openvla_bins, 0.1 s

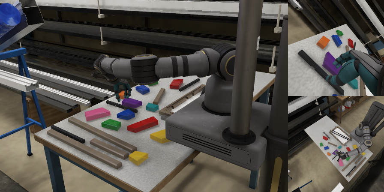R -97 8 1331, 5 92 39, 62 -33 71, 34, tips 13 16 104, 18 63 105, 4 62 105. Base. Camera 575, -4 -92 -39

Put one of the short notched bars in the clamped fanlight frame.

128 128 128 128 128 128 105 128 128 128 128 128 128 128 128 128 132 131 128
